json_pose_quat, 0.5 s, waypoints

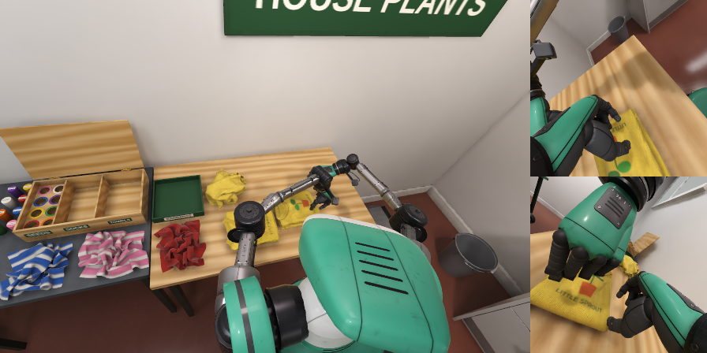R 564 -235 79, 5 34 -94, 9 94 34, 24, tips 15 20 125, 15 74 125, 6 44 75, -10 40 66, -21 39 60. L 445 -213 88, -2 32 -95, -9 94 32, 24, tips 15 -20 125, 15 -74 125, 6 -44 74, -10 -40 66, -21 -39 60. Base. Camera -31 247 971, 60 -24 -76, -26 -96 10
{"right": {"position": [0.564, -0.235, 0.079], "rotation": [0.015, 0.048, 0.984, 0.173], "gripper": 0.024, "thumb": [0.015, 0.020, 0.125], "index": [0.015, 0.074, 0.125], "middle": [0.006, 0.044, 0.075], "ring": [-0.010, 0.040, 0.066], "little": [-0.021, 0.039, 0.060]}, "left": {"position": [0.445, -0.213, 0.088], "rotation": [0.003, 0.047, -0.986, -0.160], "gripper": 0.024, "thumb": [0.015, -0.020, 0.125], "index": [0.015, -0.074, 0.125], "middle": [0.006, -0.044, 0.074], "ring": [-0.010, -0.040, 0.066], "little": [-0.021, -0.039, 0.060]}, "base": [0.000, 0.000, 0.000]}

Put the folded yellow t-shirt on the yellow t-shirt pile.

{"right": {"position": [0.564, -0.240, 0.046], "little": [-0.021, 0.039, 0.059]}, "left": {"position": [0.444, -0.237, 0.045], "rotation": [0.003, 0.048, -0.984, -0.172], "index": [0.015, -0.073, 0.125], "little": [-0.021, -0.039, 0.059]}}
